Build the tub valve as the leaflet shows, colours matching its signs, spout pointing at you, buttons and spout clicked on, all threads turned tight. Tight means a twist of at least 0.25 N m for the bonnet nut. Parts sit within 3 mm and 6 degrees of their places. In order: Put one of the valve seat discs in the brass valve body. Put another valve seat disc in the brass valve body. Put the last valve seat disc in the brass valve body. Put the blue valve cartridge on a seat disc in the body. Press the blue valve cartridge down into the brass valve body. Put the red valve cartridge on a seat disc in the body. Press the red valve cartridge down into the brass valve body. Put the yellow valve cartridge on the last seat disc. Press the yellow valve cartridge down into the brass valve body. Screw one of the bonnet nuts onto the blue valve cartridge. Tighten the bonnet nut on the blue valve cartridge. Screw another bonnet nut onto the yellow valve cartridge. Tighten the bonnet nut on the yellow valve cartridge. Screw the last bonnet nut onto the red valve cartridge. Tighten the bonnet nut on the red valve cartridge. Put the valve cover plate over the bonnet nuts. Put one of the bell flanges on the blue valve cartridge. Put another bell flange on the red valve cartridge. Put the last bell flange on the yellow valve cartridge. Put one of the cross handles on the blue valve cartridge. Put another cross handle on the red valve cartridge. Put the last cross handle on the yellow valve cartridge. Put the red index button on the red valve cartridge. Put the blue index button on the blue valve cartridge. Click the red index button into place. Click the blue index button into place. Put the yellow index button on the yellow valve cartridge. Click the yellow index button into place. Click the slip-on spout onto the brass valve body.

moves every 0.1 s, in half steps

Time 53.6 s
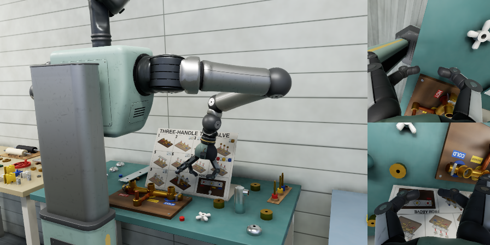C510 R516612548481598501404481520034t500473629i523600631m500525630r477603629e572515494 L388625565497600491520509597033t500527629i523399631m500476631r477399630e331521605

R606494466498518494500
R604494468497518497500
R604494471499520496500
R607492474499520496500
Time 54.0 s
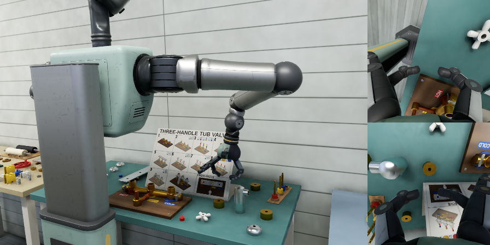C510 R539611541484599502407484534034t500473629i523600631m500525630r477603629e573511476 L388625566497600491520509597033t500527629i523399631m500476631r477399630e331521605

R608492478499520496500
R608492484498520494500
R604492489498518494500
R607490495499518496500
